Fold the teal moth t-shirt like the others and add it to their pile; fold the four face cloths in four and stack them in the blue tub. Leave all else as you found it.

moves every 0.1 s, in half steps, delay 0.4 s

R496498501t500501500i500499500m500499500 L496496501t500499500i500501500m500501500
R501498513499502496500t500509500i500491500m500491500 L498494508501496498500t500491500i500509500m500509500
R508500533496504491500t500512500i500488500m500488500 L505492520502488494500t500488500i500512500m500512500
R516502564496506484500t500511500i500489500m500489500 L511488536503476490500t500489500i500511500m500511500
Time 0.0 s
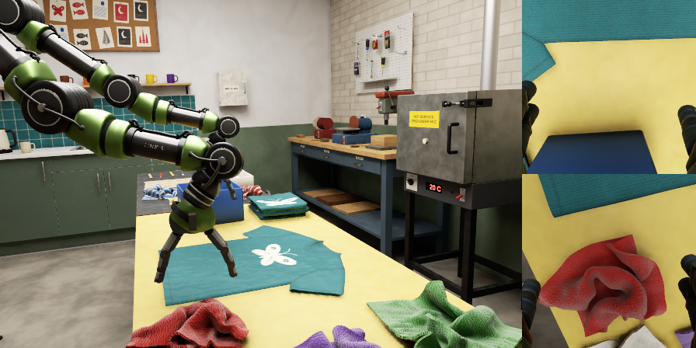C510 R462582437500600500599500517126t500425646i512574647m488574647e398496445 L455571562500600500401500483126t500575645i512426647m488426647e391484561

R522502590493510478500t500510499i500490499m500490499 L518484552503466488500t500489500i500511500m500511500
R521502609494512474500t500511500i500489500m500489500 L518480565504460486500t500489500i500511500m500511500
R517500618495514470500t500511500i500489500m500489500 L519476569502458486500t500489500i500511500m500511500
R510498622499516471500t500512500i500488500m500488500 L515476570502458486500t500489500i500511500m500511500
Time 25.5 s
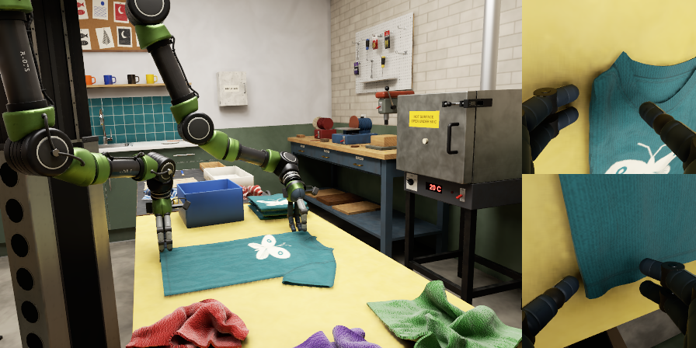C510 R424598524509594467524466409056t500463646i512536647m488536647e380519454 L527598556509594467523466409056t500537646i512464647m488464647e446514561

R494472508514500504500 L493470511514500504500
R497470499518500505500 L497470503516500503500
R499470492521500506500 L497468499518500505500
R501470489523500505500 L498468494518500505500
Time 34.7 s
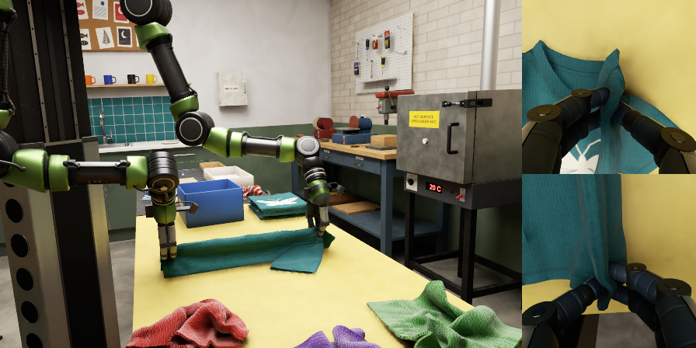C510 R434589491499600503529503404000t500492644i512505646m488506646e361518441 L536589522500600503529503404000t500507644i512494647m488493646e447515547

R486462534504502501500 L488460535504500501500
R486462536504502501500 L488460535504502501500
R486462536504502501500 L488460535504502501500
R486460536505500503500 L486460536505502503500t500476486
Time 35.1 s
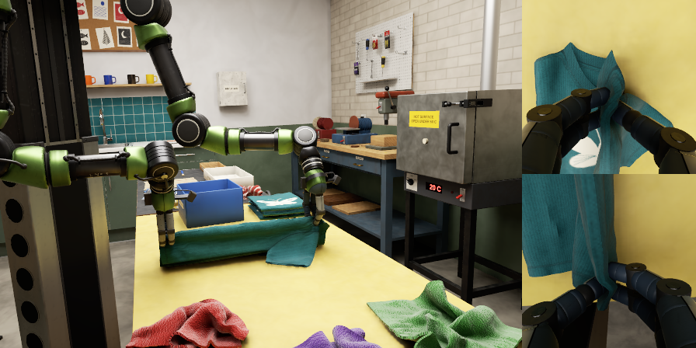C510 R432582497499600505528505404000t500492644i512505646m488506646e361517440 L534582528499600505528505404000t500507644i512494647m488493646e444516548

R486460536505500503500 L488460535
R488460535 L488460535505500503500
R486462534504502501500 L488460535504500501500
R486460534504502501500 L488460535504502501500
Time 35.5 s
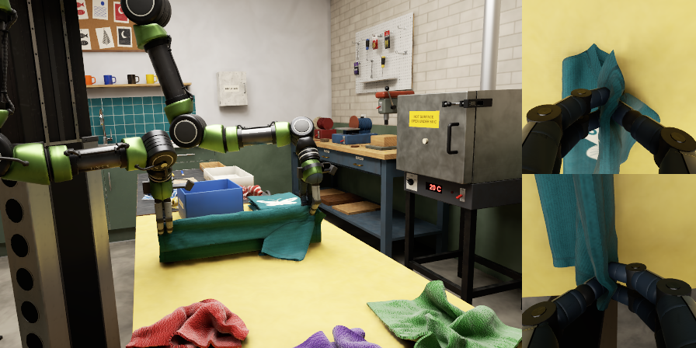C510 R431577502498600507527507404000t500492644i512505646m488506646e361517439 L533577533499600507527507404000t500507644i512494647m488493646e442516549

R486460534504502501500 L488460535504502501500
R488460535504500501500 L488460535
R487464533504500501500 L487464533504500501500
R488468529504500501500 L488466529
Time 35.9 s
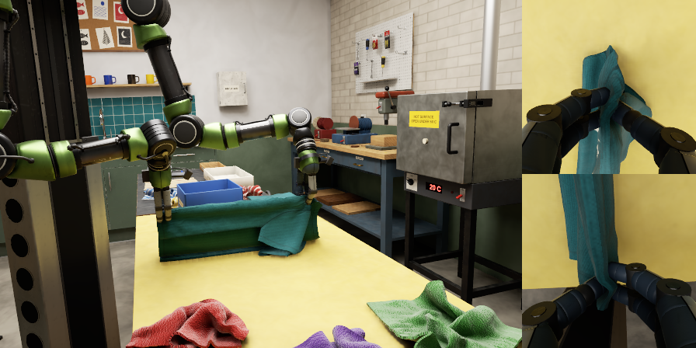C510 R429570509497600509527510404000t500492644i512505646m488506646e363518439 L531570539498599510527510404000t500507644i512494647m488493646e441516550

R490476522 L490474522503500501500
R492482515 L495480516503500501500
R494488508 L497488509
hold
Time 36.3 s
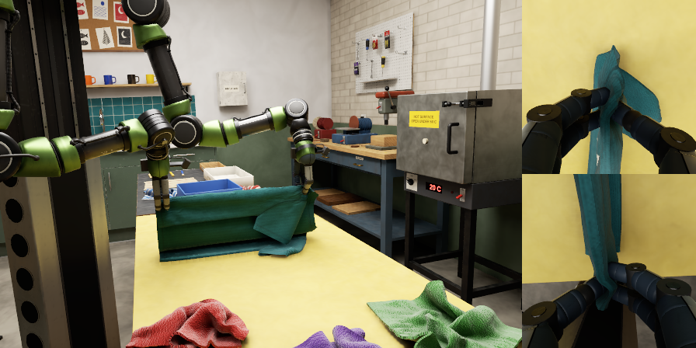C510 R427564515497599512526512404000t500492644i512505646m488506646e365518439 L529564545497599512526512404000t500507644i512494647m488493646e440517551

hold
hold
hold
hold
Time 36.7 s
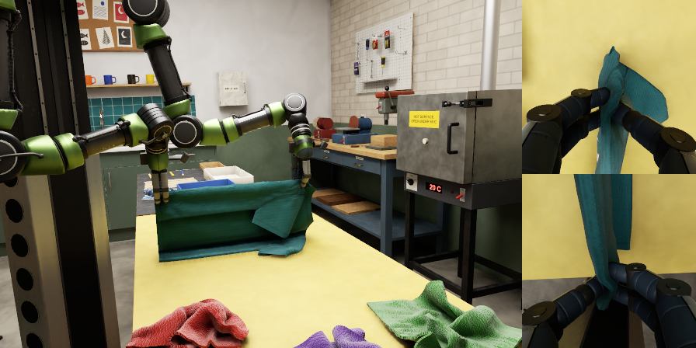C510 R426560518497599513526513404000t500492644i512505646m488506646e366518439 L528560549497599513526514404000t500507644i512494647m488493646e440516552

hold
hold
hold
hold
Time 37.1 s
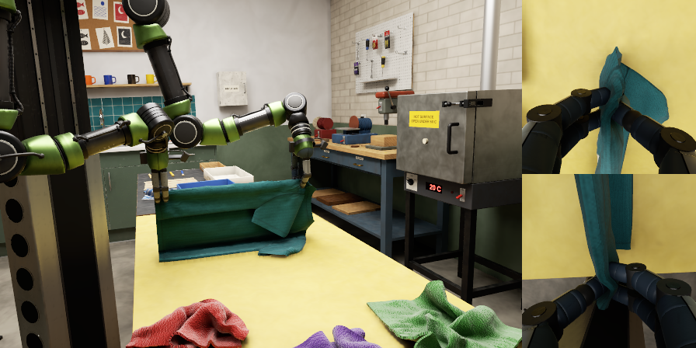C510 R426560518497599513526513404000t500492644i512505646m488506646e366518439 L528560549497599513526514404000t500507644i512494647m488493646e441516552

hold
hold
hold
hold
R498504494 L500502494
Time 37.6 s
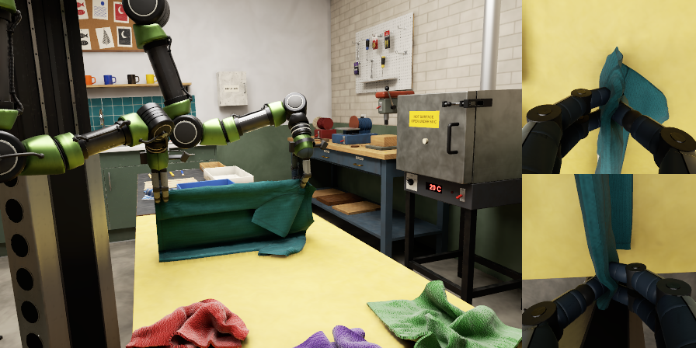C510 R426560518497599513526513404000t500492644i512505646m488506646e366518439 L528560549497599513526514404000t500507644i512494647m488493646e441516552

R500508487 L502506487
R503514476 L505512475
R505518469501498502500 L507516468500498500500
R506522467 L508520466
R507526468502498499500 L507524468502498499500
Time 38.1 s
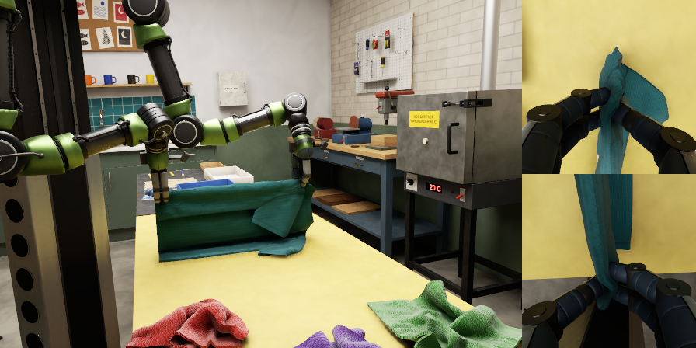C510 R426561517497599513526513404000t500492644i512505646m488506646e366518439 L529561548497599513526514404000t500507644i512494647m488493646e441516551

R508528472504498499500 L507528470504498501500
R506532473506498500500 L506532473
R507532475 L507532475504498501500
R504534474505500503500 L505532475506500500500
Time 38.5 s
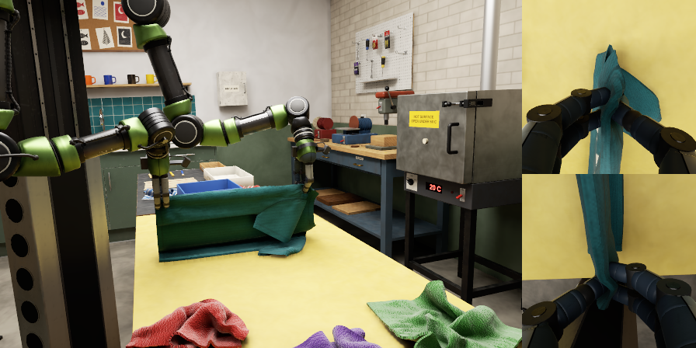C510 R427564512496599514527514405000t500492644i512505646m488506646e364518439 L530564543496599514527514405000t500507644i512494647m488493646e442516550

R505534475505500503500 L505532475506500500500
R504534474507500502500 L505532475507500502500
R505534475 L505534475
R505534475506500500500 L505534475505500503500
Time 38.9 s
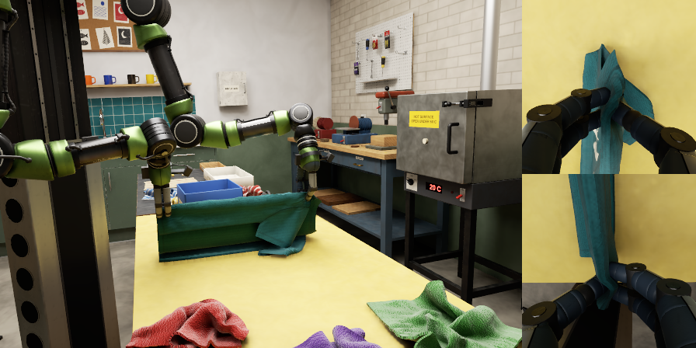C510 R429569508496599516528517405000t500492644i512505646m488506646e362518439 L531569539495599516528517405000t500507644i512494647m488493646e443516549

R505534475505500503500 L505532475506500500500
R505534475507500502500 L507532475506500500500
R505534475 L504532474506500500500
R505534475504498501500 L507534475
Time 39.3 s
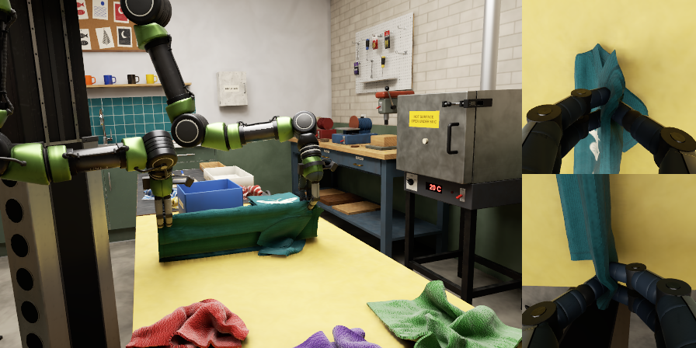C510 R430576504494598520528521406000t500492644i512505646m488506646e360517440 L532576534494598520527521406000t500507644i512494647m488493646e445515547

R505534475504498501500 L505532475504500501500
R505534475507500502500 L505532475505498503500
R505534475507500502500 L505532475507498502500
R505534475 L507534475
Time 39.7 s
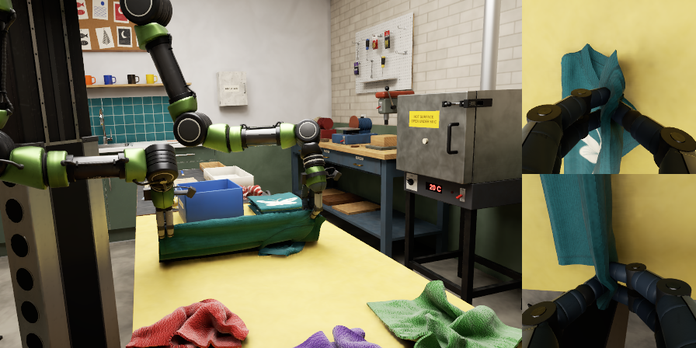C510 R431581500493597523527524407000t500492644i512505646m488506646e360517441 L534581531493597524527525407000t500507644i512494647m488493646e447515546

R507534475504500501500 L507534477506500500500
R505534475504500501500 L505534475504500501500
R505534475507500502500 L505532475506500500500
R505534475 L505532475504500501500
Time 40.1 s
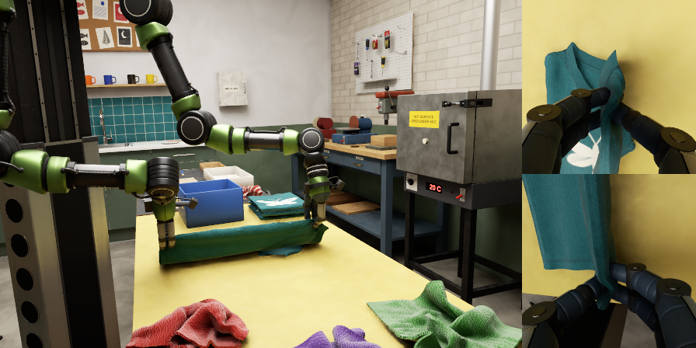C510 R433588496492596527528528408000t500492644i512505646m488506646e361518444 L535587526492596527528528408000t500507644i512494647m488493646e451513543

R505532477504498501500 L505530477504500501500
R504528480504498501500 L505526482504500501500
R504520486 L503520484504500501500
R503514489503500501500 L503514489
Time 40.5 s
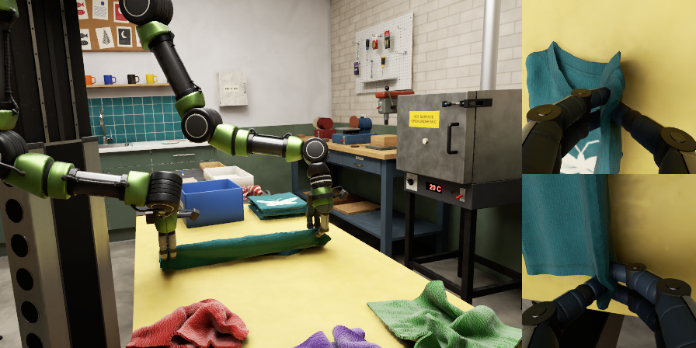C510 R434594491491595530527532409000t500492644i512505646m488506646e363518445 L536594522491595530528532409000t500507644i512494647m488493646e455511541

R498508494
R499504496 L499502498
hold
hold
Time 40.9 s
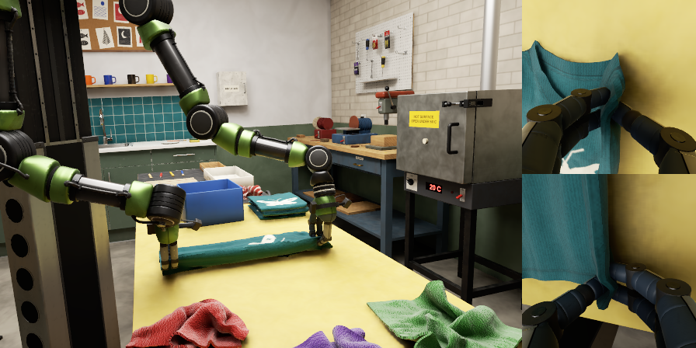C510 R435597489490594532528534410000t500492644i512505646m488506646e365518446 L537597519490594533527534410000t500507644i512494647m488493646e459509539

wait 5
R497500497 L501500497
R498502494 L501500496
R499502492 L501500491
R501502491 L501502491
hold
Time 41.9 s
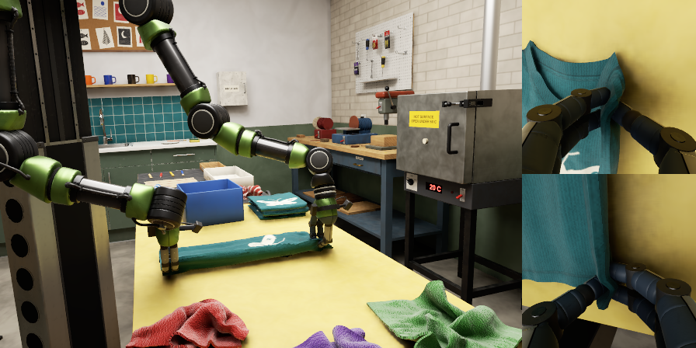C510 R435598488490594533528534410000t500492644i512505646m488506646e366519447 L537598519490594533527534410000t500507644i512494647m488493646e460509538

hold
hold
hold
R499498498t500520488i500485492m500485492 L499496498t500481488i500516491m500515492
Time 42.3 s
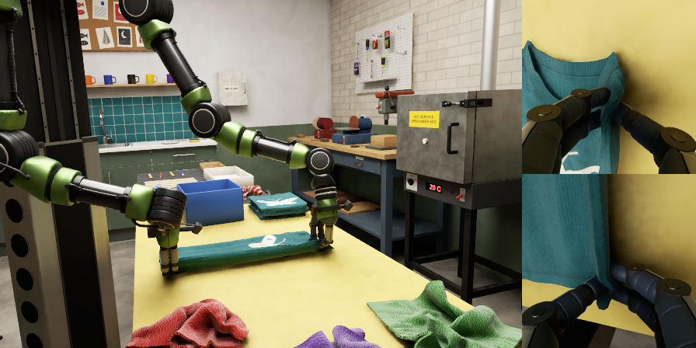C510 R435599487490594533528534410000t500492644i512505646m488506646e366519447 L538599518490594533527534410000t500507644i512494647m488493646e461508538

R499498496t500501497i500503499m500502498 L499496496t500500497i500498497m500498498
R500496494t500479501i500521501m500521501 L500496494t500522501i500480500m500478501
R500496494t500474502i500529501m500528501 L500496494t500526502i500472501m500477501
R500496494t500470502i500530501m500527501 L500496494t500531502i500472501m500473501
R500498494t500484500i500517500 L498496494t500517500i500483500m500485500
R500498494i500507500m500507500 L498496494t500507500i500493500
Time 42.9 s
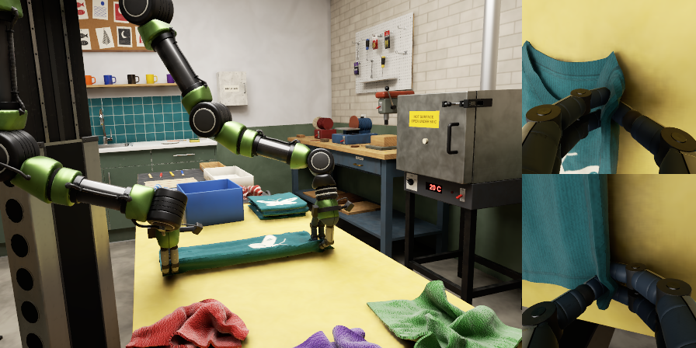C510 R436599486490594533528534410000t500492643i512507645m488507645e367519447 L538599517490594533527534410000t500508643i512492645m488491645e461508537

R501496496t500499500i500501500 L498496494
R501496496 L500496494
R501496496 L501496496
R500498494 L501496496
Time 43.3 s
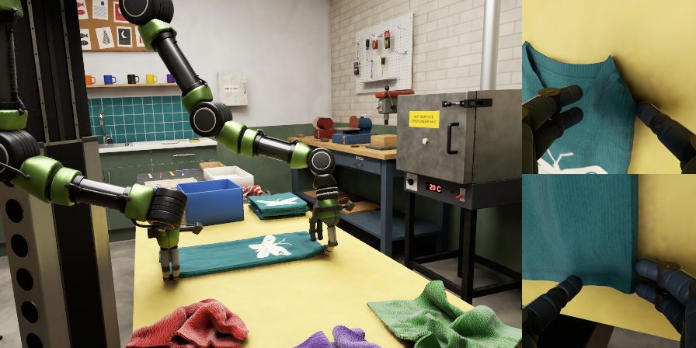C510 R436598485490594533528534410054t500464646i512535647m488534647e367519447 L538598516490594533528534410054t500537645i512465647m488466647e462507537

R500496494 L501494496
R499492492497500499500 L499490492498500501500
R501488489495500497500 L501486489496500499500
R502482485493500498500 L502480485493500498500
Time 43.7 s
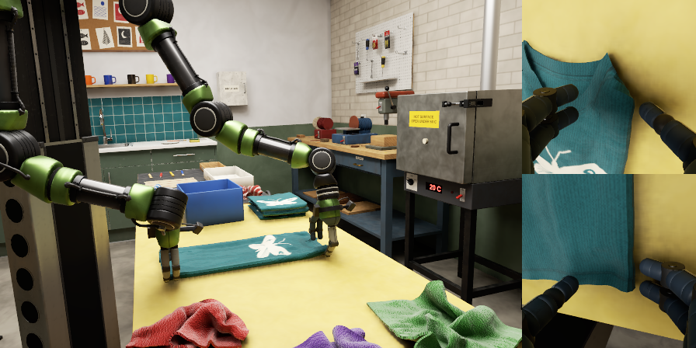C510 R436598484490594533528534410057t500463646i512536647m488536647e367519447 L539598515490594533527534410057t500537646i512463647m488464646e462507536

R505476482491500497500 L503476482491500497500
R503470484489500497500 L503470484488500495500
R502466487486500496500 L502466487486500496500
R498464494484500495500 L501464496484500495500
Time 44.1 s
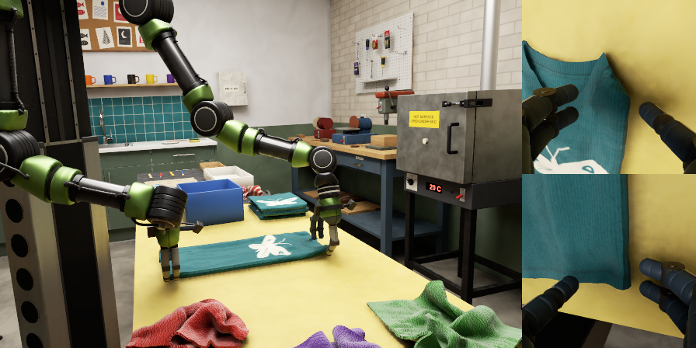C510 R437597483490594532528533410057t500463646i512536647m488536647e366519447 L539597514490594532527533410057t500537646i512463647m488464646e462507536

R498464501484500495500 L498462501484500495500
R497462505484500495500 L497462503484500495500
R497464505484500495500 L495462504484500495500
R497466505486500494500 L497464505484500497500
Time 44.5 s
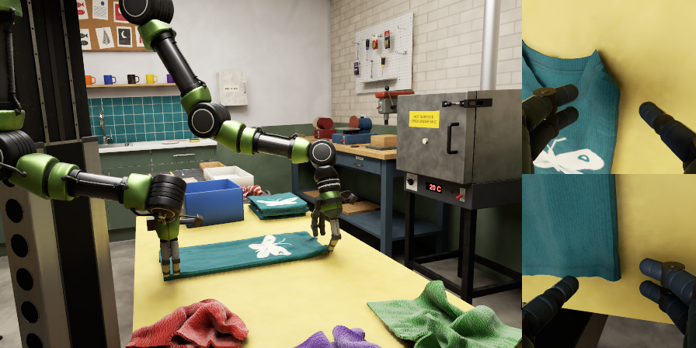C510 R438592480492596526528527408057t500463646i512536647m488536647e364518447 L540592511492596526528527408057t500537646i512463647m488464646e460508537

R497470503486500496500 L497468505486500496500
R497476503489500497500 L499474503491500497500
R497482503 L497482503493500498500
R498488501496500499500
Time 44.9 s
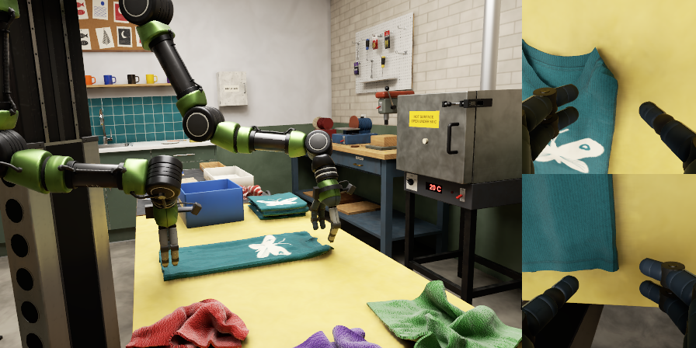C510 R438585480495599515529516406057t500463646i512536647m488536647e360518446 L540585511496599515529516406057t500537646i512463647m488464646e454512541

L498494501497500499500
hold
hold
hold
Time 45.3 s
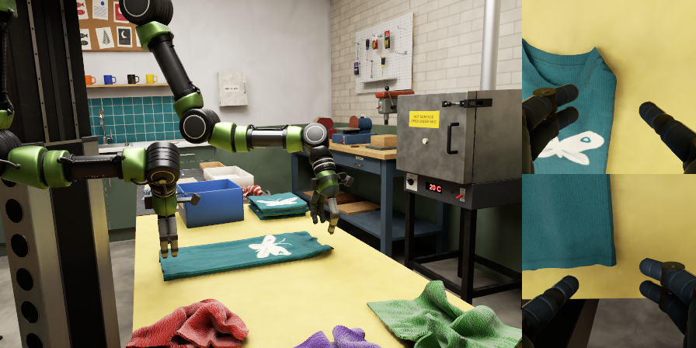C510 R437582480497600509529509405057t500463646i512536647m488536647e359517445 L540581511497600509529510405057t500537646i512463647m488464646e452512542

R498498501
R498490501e500490500 L498488501e502490499
R498472501e500472500 L498472501e502472499
R498454501e500456500 L498454501e502456499
R498444501e500448500 L496444499e502448499
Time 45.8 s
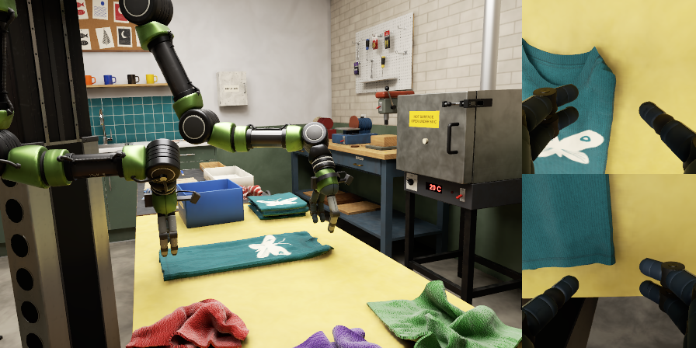C510 R437581480497600508529509405057t500463646i512536647m488536647e359517445 L540581511498600508529509405057t500537646i512463647m488464646e452512542

R496444501e500446500 L496442499e502446499
R496454501e500448500 L497452499e502448499
R498470501e500464500 L498468501e504462499
hold
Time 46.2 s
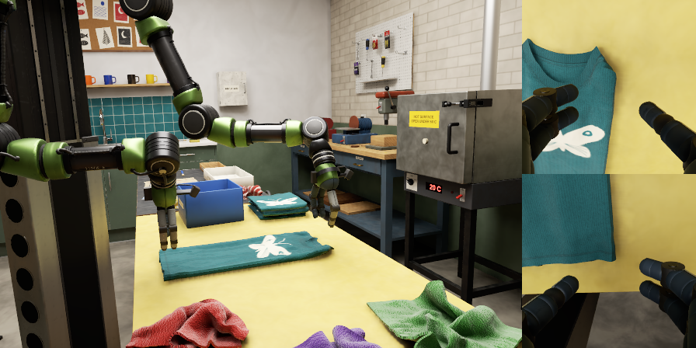C510 R438576480497600508529509405057t500463646i512536647m488536647e359514445 L540576511498600508529509405057t500537646i512463647m488464646e452509542

hold
hold
R509500503500508500500t500498500i500502500m500502500 L483500507500508500500t500503500i500498500m500497500
R521504506500516500500t500497500i500503500m500503500 L466504517500518500500
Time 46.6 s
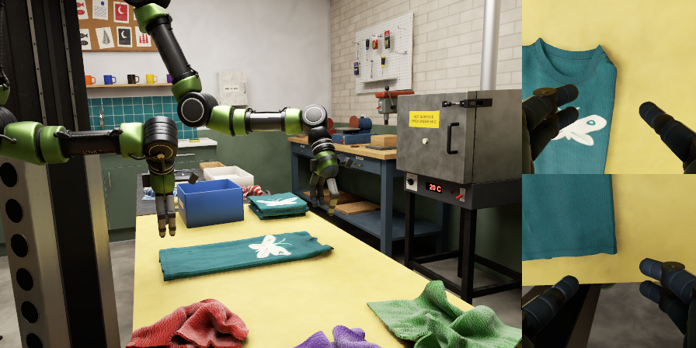C510 R437569480497600508529509405057t500463646i512536647m488536647e359505445 L540569511498600509529509405057t500537646i512463647m488464646e452500542

R537508511499528498500 L442508529502530499500
R548510514499536498500 L428510537502538499500
R555512516499542498500 L417512543504542501500i500499500
R558512517502544499500 L416512545504544501500
